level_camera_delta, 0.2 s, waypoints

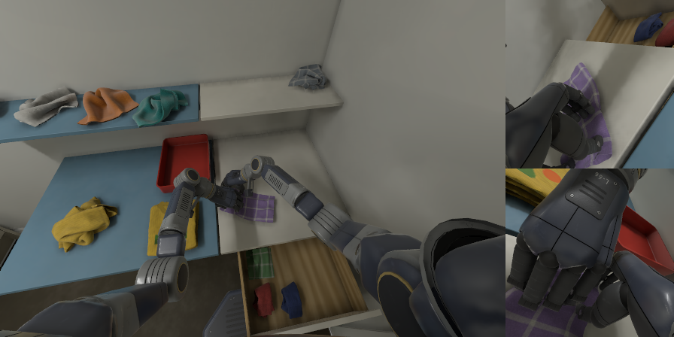R -85 737 437, -2 100 1, -98 -2 21, 37, tips 15 21 124, 21 73 125, 4 73 125, -12 74 122, -28 76 109. L -95 736 360, 11 98 15, -98 7 21, 37, tips 15 -21 124, 21 -72 125, 4 -73 125, -12 -73 122, -27 -76 109. Base. Head -10 52. Camera 1519, 0 79 61, 100 0 0

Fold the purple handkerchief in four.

R500504501500500500499t500500500i500500500m500500500r500500500l500500500 L500505500500500502501t500501500i500500501m500501499r500500500l500499500 B500500500
